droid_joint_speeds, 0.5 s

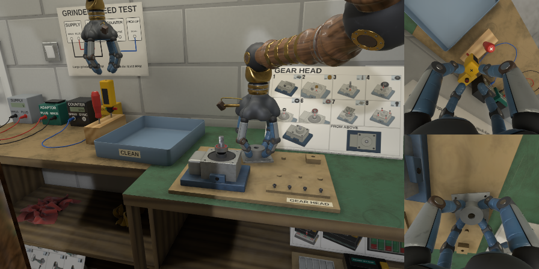R joints 32 50 -88 74 51 -81 69, 710 -123 898, 0 0 -100, 91 -42 0, 46, tips 0 -33 178, 33 0 178, 0 32 178, -32 0 178. L joints 56 76 -88 70 76 -86 24, 776 513 1131, 0 0 -100, -99 -16 0, 52, tips 0 36 179, 36 0 179, 0 -35 178, -35 0 179. Torso joints 582. Base. Camera -123 -333 1251, 85 41 -33, 42 -91 -4

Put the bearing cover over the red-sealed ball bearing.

[0.11, 0.10, 0.01, 0.35, 0.07, -0.24, 0.18, 0.84, 0.000, 0.000, 0.000, 0.000, 0.000, 0.000, 0.000, 0.000, 0.000, 0.000, 0.000, 0.000, 0.00, 0.00, 0.00, 0.00, 0.00, 0.00, 0.00, 0.73, 0.000, 0.000, 0.000, 0.000, 0.000, 0.000, 0.000, 0.000, 0.000, 0.000, 0.000, 0.000, 0.001, 0.000, 0.000, 0.000]
